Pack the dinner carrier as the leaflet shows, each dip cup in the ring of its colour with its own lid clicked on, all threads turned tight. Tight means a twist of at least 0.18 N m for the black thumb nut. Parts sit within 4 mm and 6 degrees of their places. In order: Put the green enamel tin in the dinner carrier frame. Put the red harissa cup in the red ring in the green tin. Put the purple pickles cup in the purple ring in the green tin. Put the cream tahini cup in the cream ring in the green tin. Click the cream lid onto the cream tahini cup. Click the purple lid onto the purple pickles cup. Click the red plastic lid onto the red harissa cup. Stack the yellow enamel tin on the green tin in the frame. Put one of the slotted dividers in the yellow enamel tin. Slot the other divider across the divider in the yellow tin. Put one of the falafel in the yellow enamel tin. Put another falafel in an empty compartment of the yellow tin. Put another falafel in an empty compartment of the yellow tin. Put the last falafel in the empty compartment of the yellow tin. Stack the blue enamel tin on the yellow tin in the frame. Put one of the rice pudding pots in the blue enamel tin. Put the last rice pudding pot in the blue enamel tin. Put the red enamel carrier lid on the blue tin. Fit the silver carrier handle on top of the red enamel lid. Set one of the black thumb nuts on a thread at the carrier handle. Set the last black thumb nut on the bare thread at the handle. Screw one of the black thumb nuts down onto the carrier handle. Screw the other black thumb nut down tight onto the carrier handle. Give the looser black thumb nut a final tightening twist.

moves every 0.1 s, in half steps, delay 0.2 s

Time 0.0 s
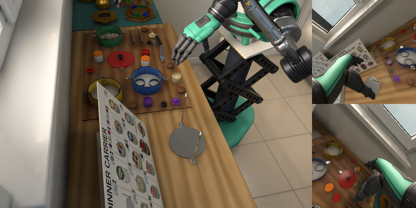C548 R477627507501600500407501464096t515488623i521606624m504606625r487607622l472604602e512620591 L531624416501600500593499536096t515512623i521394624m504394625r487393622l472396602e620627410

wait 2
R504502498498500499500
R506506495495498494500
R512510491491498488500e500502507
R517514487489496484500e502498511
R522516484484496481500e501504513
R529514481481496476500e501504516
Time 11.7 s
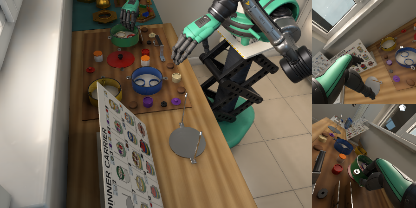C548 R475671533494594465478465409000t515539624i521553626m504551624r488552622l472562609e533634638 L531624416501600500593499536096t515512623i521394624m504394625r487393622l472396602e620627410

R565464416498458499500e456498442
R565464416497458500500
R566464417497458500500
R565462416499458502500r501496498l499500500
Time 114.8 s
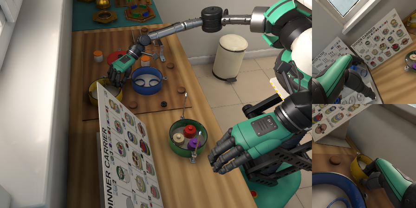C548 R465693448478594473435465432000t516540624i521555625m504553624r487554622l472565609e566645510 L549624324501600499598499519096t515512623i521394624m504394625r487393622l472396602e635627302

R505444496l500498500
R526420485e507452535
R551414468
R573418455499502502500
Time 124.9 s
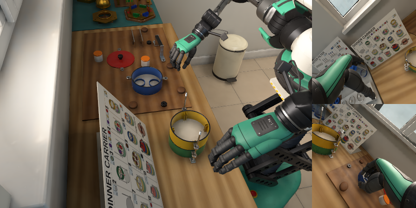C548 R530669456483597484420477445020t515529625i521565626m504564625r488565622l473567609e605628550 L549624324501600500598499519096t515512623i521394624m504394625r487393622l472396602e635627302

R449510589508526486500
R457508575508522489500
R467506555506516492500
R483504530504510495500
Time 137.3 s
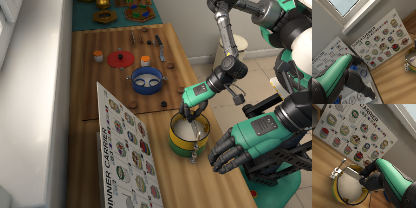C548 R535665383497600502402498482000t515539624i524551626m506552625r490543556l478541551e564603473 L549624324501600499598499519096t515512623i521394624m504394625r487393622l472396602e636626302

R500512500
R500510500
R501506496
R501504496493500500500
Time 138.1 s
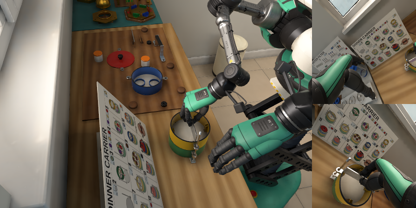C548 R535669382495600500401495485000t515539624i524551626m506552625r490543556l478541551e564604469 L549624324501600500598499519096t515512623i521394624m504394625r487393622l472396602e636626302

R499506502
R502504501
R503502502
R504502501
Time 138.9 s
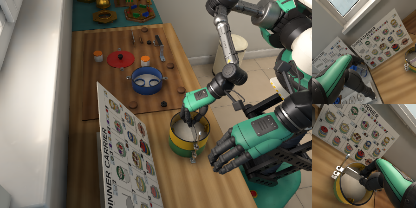C548 R535671382496600498401496485000t515539624i524551626m506552625r490543556l478541551e563606472 L549624324501600499598499519096t515512623i521394624m504394625r487393622l472396602e636626302

R496502499
R499502502
R502504501
R503506502
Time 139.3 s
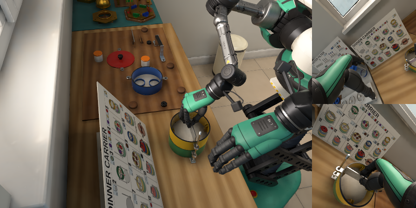C548 R535672382496600498401496485000t515539624i524551626m506552625r490543556l478541551e563606472 L549624324501600499598499519096t515512623i521394624m504394625r487393622l472396602e636626302

R503508500
R502510501
R502512501
R502512501
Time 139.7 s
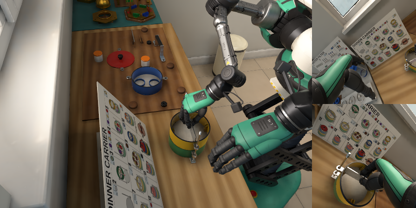C548 R535673382496600498401496485000t515539624i524551626m506552625r490543556l478541551e563606472 L549624324501600499598499519096t515512623i521394624m504394625r487393622l472396602e636626302

R500512500
R501512498
R500512500
R500510500
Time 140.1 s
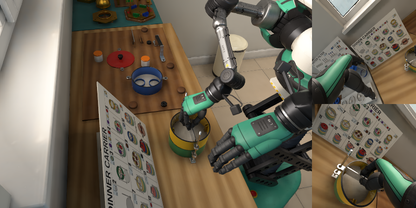C548 R535676382496600498401496485000t515539624i524551626m506552625r490543556l478541551e562607472 L549624324501600499598499519096t515512623i521394624m504394625r487393622l472396602e636626302

R502510501
R502512501t504519492i496488495m499490494
R500512500
R500512500
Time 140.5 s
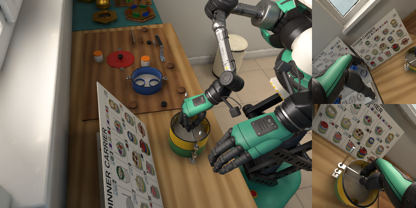C548 R535678382496600498401496485000t515539624i524551626m506552625r490543556l478541551e562609471 L549624324501600499598499519096t515512623i521394624m504394625r487393622l472396602e636626302

R500510500
R502508501
R500498500
hold
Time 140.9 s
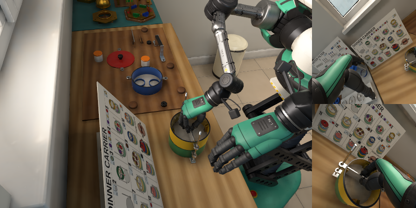C548 R535680382496600498401495485000t515539624i523551626m506551625r490543556l478541551e562610471 L550624324501600499598499519096t515512623i521394624m504394625r487393622l472396602e636626302

hold
hold
hold
hold
R500500500t503515494i498491496m499493496
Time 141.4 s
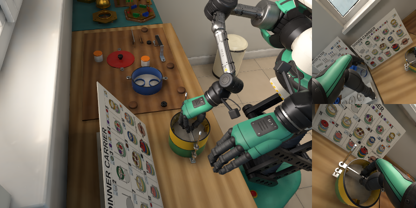C548 R535680382496600498401496485000t515539624i523551626m506552625r490543556l478541551e562610471 L549624324501600499598499519096t515512623i521394624m504394625r487393622l472396602e636626302

Rt501506499i499497499m500497499
Rt500499500i500501500m500501500
Rt500499500m500501500
Rt500498500i500502500m500502500
R500496500t500498500i500502500m500502500
R502478501t500495500i500506500m500506500r500499501l500500501
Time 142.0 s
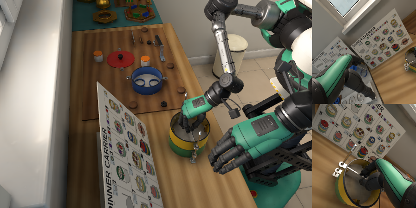C548 R535680382496600498401496485001t515537624i524553626m506553626r490543556l478541551e562610471 L549624324501600499598499519096t515512623i521394624m504394625r487393622l472396602e636626302

R500452500i500507500m500506500r500498504l500499503
R498424503t500498500l501497504
R488412509t500501500r500498506l501498505e511460518
R465434527t500501500r500499504l501499503
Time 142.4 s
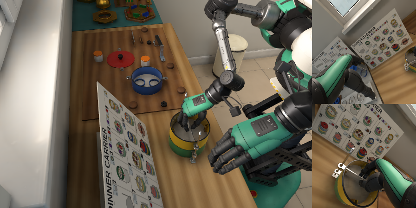C548 R535676382496600498401496485010t515533624i524557626m506558625r490542557l478541552e562608472 L549624324501600500598499519096t515512623i521394624m504394625r487393622l472396602e636626302

R440470545
R423508557r500500502l500500502
R422530562r500500502
R437544573r500500502e494522558
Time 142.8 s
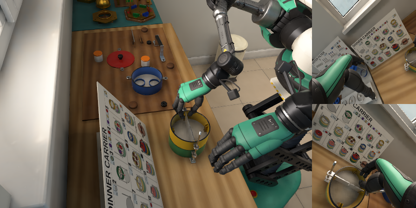C548 R529663387496600498401496485012t515533624i524560626m506560626r490540562l479539556e563603477 L550624324501600500598499519096t515512623i521394624m504394625r487393622l472396602e636626302

R458546581500500500500r500500502l501500502e500516564
R488546588r500500502
R514544589
R535544588501498498500
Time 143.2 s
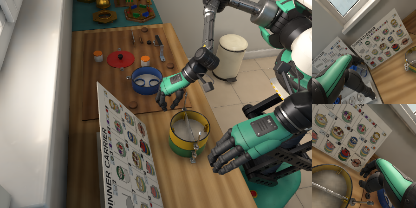C548 R516671401496600498401496485012t515533624i524561626m506560626r490540565l479539558e562608489 L549625324501600500598499519096t515512623i521394624m504394625r487393622l472396602e635627302

R543542584
R540534567e521508565
R530524550
R517510525
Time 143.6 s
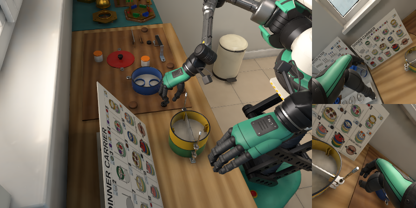C548 R520679418497600498401496484012t515533624i524561626m506560626r490540566l479539559e565611506 L549624324501600500598499519096t515512623i521394624m504394625r487393622l472396602e635627302

hold
R500500500
R498500499498500499500
hold
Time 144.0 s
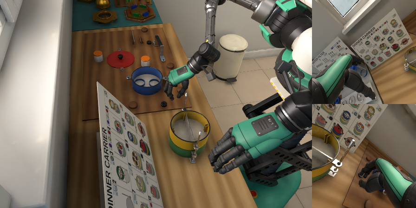C548 R524683425497600498401496484012t515533624i524561626m506560626r490540566l479539559e567612512 L550624324501600499598499519096t515512623i521394624m504394625r487393622l472396602e636626302

hold
hold
B502500500
B509499500
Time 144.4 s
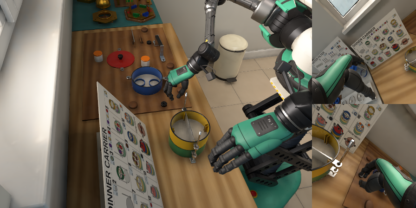C548 R524683425497600497401497484012t515533624i524561626m506560626r490540566l479539559e567612512 L549624324501600499598499519096t515512623i521394624m504394625r487393622l472396602e636626302

B518498500
B527497500
B532497499
B534496499
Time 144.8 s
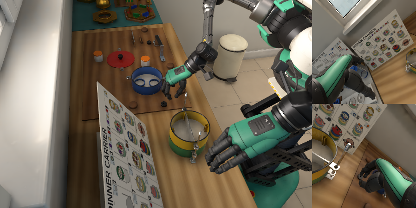C548 R521682424497600497401496484012t515533624i524561626m506560626r490540566l479539559e564612512 L546624324500600499598500519096t515512623i521394624m504394625r487393622l472396602e633626301

B531497499
B525497500
B517498500
hold
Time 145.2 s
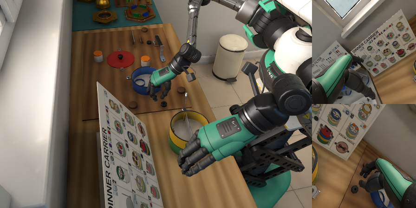C548 R506683423497600497401497484012t515533624i524561626m506560626r490540566l479539559e551612511 L531625323501600499598499519096t515512623i521394624m504394625r487393622l472396602e619626300

hold
hold
R504496501
hold
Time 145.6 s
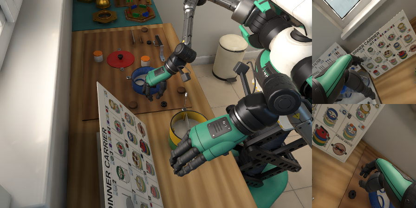C548 R504683423497600497401497484012t515533624i524561626m506560626r490540566l479539559e547612510 L529624323501600499598499519096t515512623i521394624m504394625r487393622l472396602e615626300

hold
hold
hold
hold
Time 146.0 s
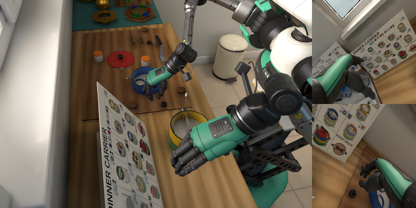C548 R504683423497600497401497484012t515533624i524561626m506560626r490540566l479539559e547612511 L529624323501600499598499519096t515512623i521394624m504394625r487393622l472396602e615626300

R496494522t500497500i500503499m500503499
R489488549
R482482579m500503500
R477478595e549502578
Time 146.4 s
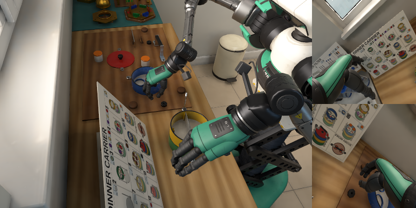C548 R503682426497600497401497484015t515532624i524562625m506561625r490540566l479539559e548612512 L529624322501600500598499519096t515512623i521394624m504394625r487393622l472396602e615626300

R476476604501500498500e558506580
R474474605e560512574
R474474605e563514566 Le503494500
R474478605500498497500e563514559
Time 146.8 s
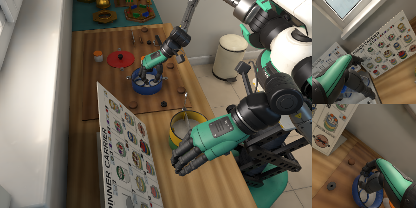C548 R499678445498600498401497484018t515530624i524563625m506563625r490540566l479539559e557613526 L529624323501600500598499519096t515512623i521394624m504394625r487393622l472396602e615626300

R474480605
R473480607
R476486607
R475490608
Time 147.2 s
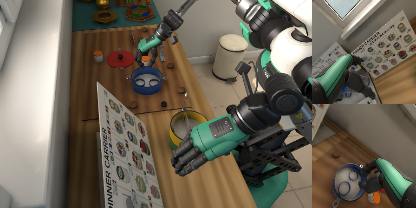C548 R494674463499600497401498483018t515530624i524563625m506563625r490540566l479539559e569617538 L529624323501600500598499519096t515512623i521394624m504394625r487393622l472396602e616626300

R473496607501500498500
R473498607
R473504607501500498500
R475508608
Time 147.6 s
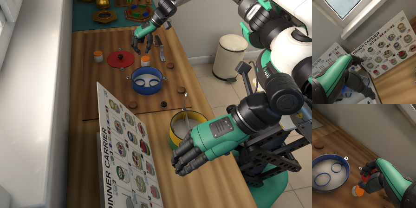C548 R488672487499600497401499483018t515530624i524563625m506563625r490540566l479539559e579622545 L529624323501600500598499519096t515512623i521394624m504394625r487393622l472396602e616626300

R475512608501500498500
R474514605
R474520605
R474522605
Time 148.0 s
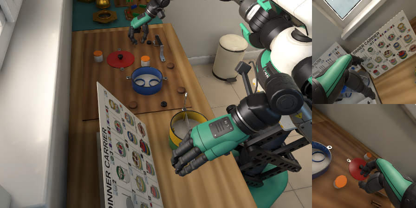C548 R482673509500600497401500483018t515530624i524563625m506563625r490540566l479539559e585625548 L529624323501600500598499519096t515512623i521394624m504394625r487393622l472396602e616626300

R474524605501500498500
R474522605e482494494
R476524604e476490489 Le496506499
R475522601500498500500
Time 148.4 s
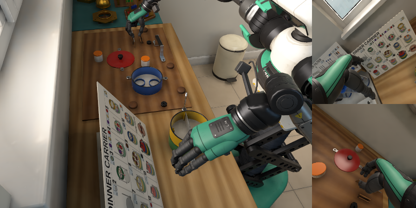C548 R477678530501600498401500483018t515530624i524563625m506563625r490540566l479539559e585626548 L529624323501600499598499519096t515512623i521394624m504394625r487393622l472396602e616626300

R480520585
R484512563
R492506534
R498502513
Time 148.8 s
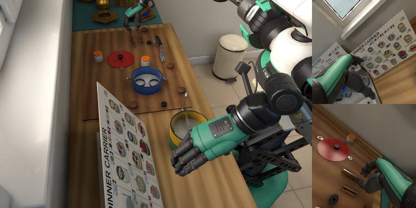C548 R472682548501600497402501482018t515530624i524563625m506563625r490540566l479539559e579625545 L529624323501600499598499519096t515512623i521394624m504394625r487393622l472396602e615626300

hold
hold
hold
hold
hold
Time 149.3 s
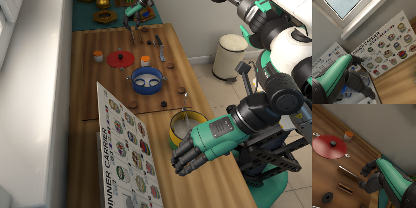C548 R472683551501600498402501482018t515530624i524563625m506563625r490540566l479539559e577625544 L529624323501600499598499519096t515512623i521394624m504394625r487393622l472396602e615626300

hold
hold
R501500498
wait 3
R499514502
R497528500500500503500
R497538500
R499536502
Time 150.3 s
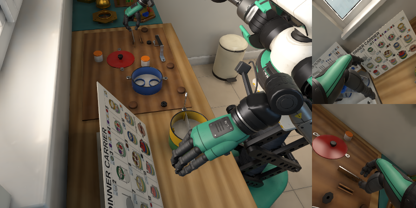C548 R472683551501600498402501482018t515530624i524563625m506563625r490540566l479539559e577625544 L529624323501600499598499519096t515512623i521394624m504394625r487393622l472396602e615626300

R500530500
R500522500
R500512500
R500504500
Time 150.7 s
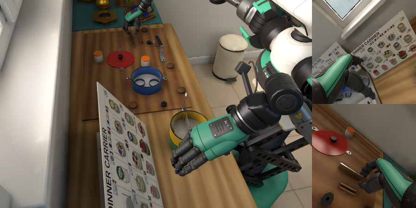C548 R471691551500600498402500482018t515530624i524563625m506563625r490540566l479539559e576627544 L529624323501600499598499519096t515512623i521394624m504394625r487393622l472396602e615626300

hold
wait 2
Rt500505500i500497500m500495500
hold
Rt500505500i500497500m500495500
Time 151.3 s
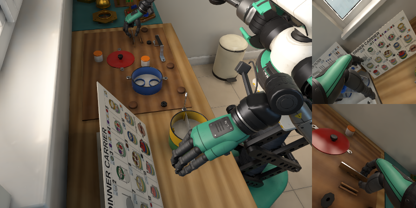C548 R471692551500600498402499482018t515530624i524563625m506563625r490540566l479539559e575627544 L529624323501600499598499519096t515512623i521394624m504394625r487393622l472396602e615626300

Rt500504500i500496500m500495500
Rt500504500m500495500
Rt500504500i500496500m500495500
Rt500504500i500496500m500499499
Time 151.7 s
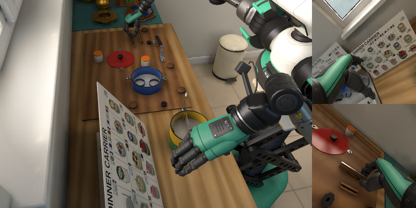C548 R471692551500600498402499482009t515535624i524560625m506558625r490540566l479539559e576627544 L529624323501600499598499519096t515512623i521394624m504394625r487393622l472396602e615626300

Rt500504500i500496500m500500499
Rt500499500i500496500
Rt500502500i499500500m500499500
Rt501509497i499497499m499495498r500500499l500500499
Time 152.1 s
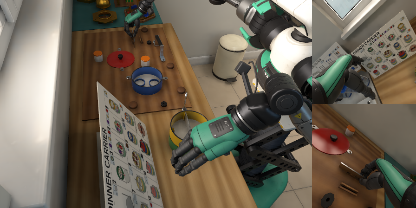C548 R471692551500600498402499482001t515539625i524555625m507556625r490540566l479539559e575627544 L529624323501600499598499519096t515512623i521394624m504394625r487393622l472396602e615626300

Rt502517494i498494497m499492497r500500497l500500497
Rt502520491i498491496m499490495
R502496501t502518492i498491496r500500497
R500474500i498490496r500500497l501501497
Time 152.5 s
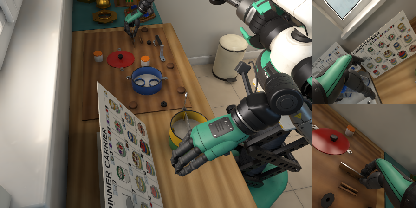C548 R471692551500600498402499482000t515541624i523555625m506555625r490540565l479539558e575627544 L529624323501600499598499519096t515512623i521394624m504394625r487393622l472396602e615626300

R502448494500498500500m499490495
R512430467500492500500t502518493r500500497
R523432435500484500500r500500497l500500498
R530440413500478500500
